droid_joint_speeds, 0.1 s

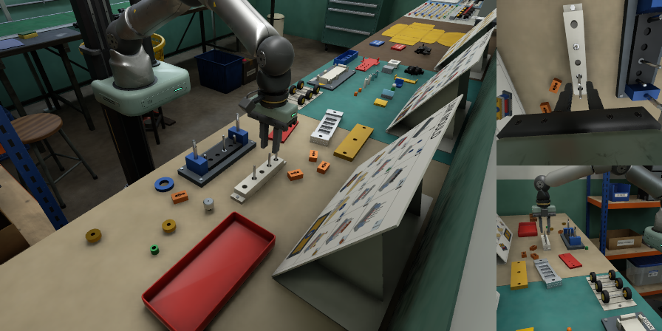R joints -9 57 -32 59 28 71 70, 711 -70 91, 0 0 -100, -100 0 0, 24. Torso joints 474. Camera 1042 -588 516, -48 62 -63, 79 61 0

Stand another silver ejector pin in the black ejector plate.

[0.00, 0.06, 0.03, 0.05, 0.02, -0.11, -0.02, 0.78, 0.000]
